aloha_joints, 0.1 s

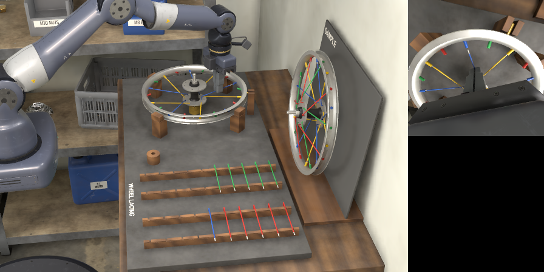R joints -18 67 37 0 77 -6, 665 197 93, -3 -1 -100, 40 -92 0, 1. Torso joints 542. Base. Camera 334 -1432 1036, 14 82 -56, 98 -17 0
[-0.313, 1.165, 0.653, 0.002, 1.350, -0.101, 0.01, 0.542, 0.000, 0.000, 0.000]

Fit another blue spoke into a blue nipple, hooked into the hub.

[-0.314, 1.177, 0.629, 0.002, 1.363, -0.100, 0.00, 0.542, 0.000, 0.000, 0.000]
